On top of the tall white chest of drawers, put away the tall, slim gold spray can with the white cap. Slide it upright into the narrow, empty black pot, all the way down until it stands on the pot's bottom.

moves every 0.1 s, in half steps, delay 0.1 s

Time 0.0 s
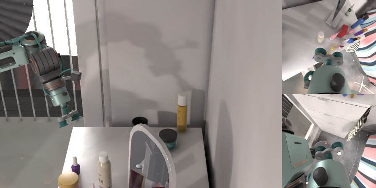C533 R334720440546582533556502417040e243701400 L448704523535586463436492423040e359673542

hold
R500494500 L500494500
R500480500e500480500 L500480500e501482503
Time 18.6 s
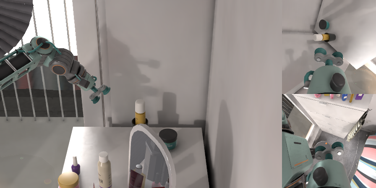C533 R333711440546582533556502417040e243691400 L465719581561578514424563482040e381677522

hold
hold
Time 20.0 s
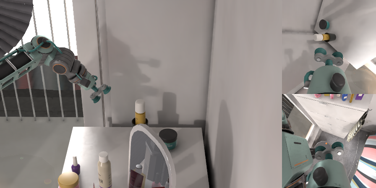C533 R334711440546582533556502417040e243691400 L465719581561578514424563482040e381676522

hold
hold
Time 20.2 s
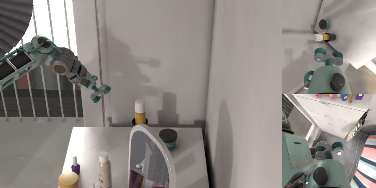C533 R334711440546582533556502417040e243691400 L465719581561578514424563482040e381676522

hold
hold
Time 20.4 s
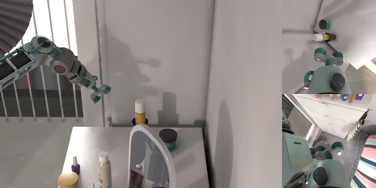C533 R334711440546582533556502417040e243691400 L465719581561578514424563482040e381676522

done
